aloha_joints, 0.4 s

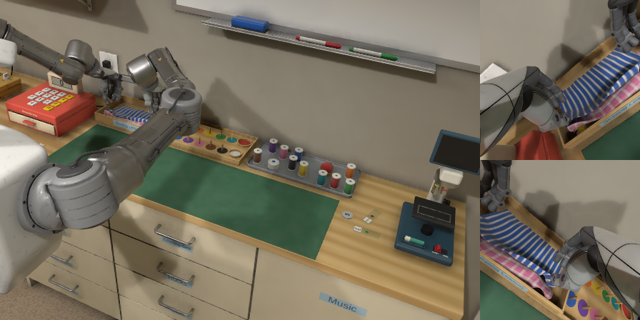R joints 88 19 -70 49 -119 65 -133, 793 72 85, 0 0 -100, 99 10 0, 22, tips 15 32 134, 25 70 136, 7 70 135, -11 70 132. L joints 104 56 -124 92 69 -28 71, 793 259 85, 1 0 -100, -99 11 -1, 22, tips 15 -31 134, 25 -70 135, 6 -70 135, -11 -70 131. Torso joints 611. Base. Camera -388 -719 851, 77 30 -56, 40 -91 7
[1.810, 0.970, -2.164, 1.598, 1.210, -0.486, 1.231, 0.22, 0.015, -0.031, 0.134, 0.025, -0.070, 0.135, 0.006, -0.070, 0.135, -0.011, -0.070, 0.131, 1.542, 0.331, -1.215, 0.863, -2.082, 1.126, -2.322, 0.21, 0.015, 0.032, 0.134, 0.025, 0.070, 0.136, 0.007, 0.070, 0.135, -0.011, 0.070, 0.132, 0.611, 0.000, 0.000, 0.000]

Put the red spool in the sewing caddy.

[1.857, 1.003, -2.164, 1.647, 1.242, -0.516, 1.210, 0.21, 0.015, -0.031, 0.134, 0.025, -0.070, 0.135, 0.007, -0.071, 0.135, -0.011, -0.070, 0.131, 1.568, 0.361, -1.210, 0.922, -2.068, 1.171, -2.299, 0.21, 0.015, 0.032, 0.134, 0.025, 0.070, 0.136, 0.007, 0.069, 0.135, -0.011, 0.070, 0.132, 0.610, 0.000, 0.000, 0.000]
